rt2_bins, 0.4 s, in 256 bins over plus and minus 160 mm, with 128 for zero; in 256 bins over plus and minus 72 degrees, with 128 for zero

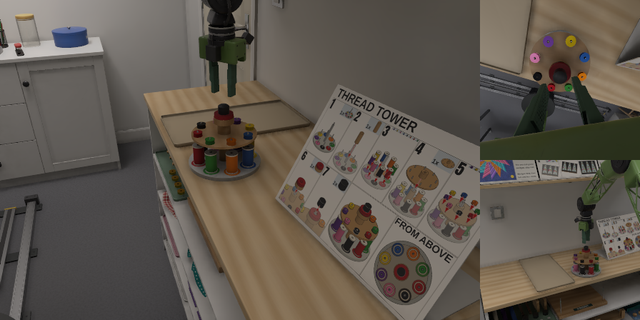R 876 -73 1022, 0 0 -100, 52 -86 0, 42. Base. Camera 535 -995 1369, 34 81 -48, 92 -39 0

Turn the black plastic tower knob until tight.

0 128 128 155 128 128 128 152 128 128 128
